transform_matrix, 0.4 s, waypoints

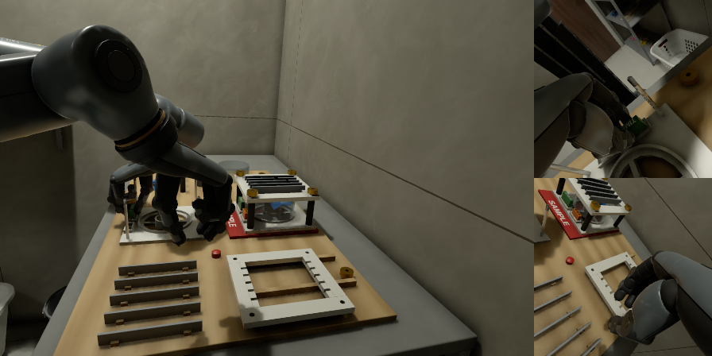R 617 -190 969, 0 0 -100, 90 43 0, 21, tips 17 28 123, 25 66 125, 6 66 124, -13 40 67. L 497 129 869, -6 1 -100, 99 -10 -6, 4, tips 17 -37 123, 25 -59 124, 6 -57 125, -14 -43 56. Base. Camera 602 -574 1171, 27 91 -31, 96 -26 7
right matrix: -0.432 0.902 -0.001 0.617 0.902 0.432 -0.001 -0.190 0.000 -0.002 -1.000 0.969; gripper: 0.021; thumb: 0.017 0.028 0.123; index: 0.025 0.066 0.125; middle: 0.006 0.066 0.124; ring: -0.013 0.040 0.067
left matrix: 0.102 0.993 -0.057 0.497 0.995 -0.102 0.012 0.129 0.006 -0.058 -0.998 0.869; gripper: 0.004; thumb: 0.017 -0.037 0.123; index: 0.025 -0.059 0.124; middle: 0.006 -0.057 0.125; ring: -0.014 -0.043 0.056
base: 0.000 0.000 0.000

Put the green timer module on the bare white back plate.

right matrix: -0.433 0.902 -0.001 0.617 0.902 0.433 -0.001 -0.190 0.000 -0.002 -1.000 0.969; middle: 0.006 0.065 0.124; ring: -0.013 0.041 0.067
left matrix: 0.103 0.993 -0.056 0.497 0.995 -0.102 0.013 0.129 0.007 -0.057 -0.998 0.868; gripper: 0.013; thumb: 0.017 -0.031 0.124; index: 0.025 -0.065 0.125; middle: 0.006 -0.063 0.125; ring: -0.013 -0.043 0.056
base: 0.000 0.000 -0.001
